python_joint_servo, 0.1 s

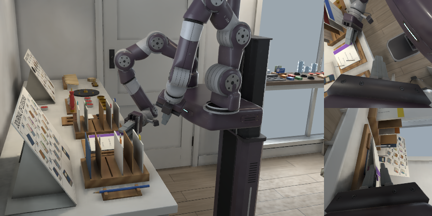R joints 12 56 52 106 -56 -101 55, 373 -70 906, 72 68 -14, 1 20 98, 17. L joints 8 -11 41 137 65 35 -19, 242 97 1006, 3 -52 -85, -77 54 -36, 0. Torso joints 752. Base. Camera 645 1284 1426, -30 -91 -28, -95 30 3
right.servo_j([0.208, 0.971, 0.901, 1.842, -0.974, -1.757, 0.960])
right.gripper.move(0.017)
left.servo_j([0.141, -0.189, 0.710, 2.383, 1.134, 0.616, -0.329])
left.gripper.move(0.000)
torso.move(0.752)
base.move(0.000, 0.000, 0.000)

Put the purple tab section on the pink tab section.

right.servo_j([0.282, 0.963, 0.908, 1.850, -1.053, -1.712, 0.924])
left.servo_j([0.139, -0.191, 0.711, 2.384, 1.137, 0.615, -0.330])
